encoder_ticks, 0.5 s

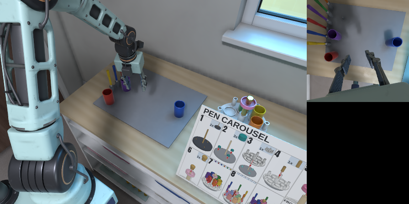R joints -32 27 -19 114 18 31 -21, 501 141 167, 18 6 -98, 38 -93 1, 57. Torso joints 340. Base. Camera -7 -331 822, 53 40 -74, 57 -82 -4
1683,2351,1833,3346,2250,2398,1811,57,340,0,0,2048

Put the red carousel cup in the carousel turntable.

1499,2428,1816,3307,2260,2374,2000,57,341,0,0,2048
